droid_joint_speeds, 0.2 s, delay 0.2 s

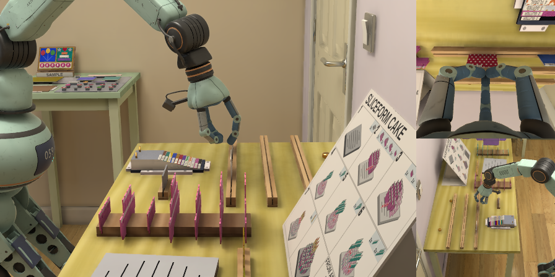R joints 31 40 78 19 41 -103, 565 -311 99, 29 -1 -96, 48 86 13, 8, tips 0 -9 133, 8 4 133, -15 8 147. Torso joints 258. Base. Camera 602 -1570 463, -5 96 -27, 100 5 -2

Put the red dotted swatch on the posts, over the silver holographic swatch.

[0.04, 0.01, 0.14, 0.52, -0.20, -0.53, 0.95, 0.000, 0.000, 0.000, 0.000, 0.000, 0.000, 0.000, 0.000, 0.000, 0.000, 0.000, 0.000, 0.00]
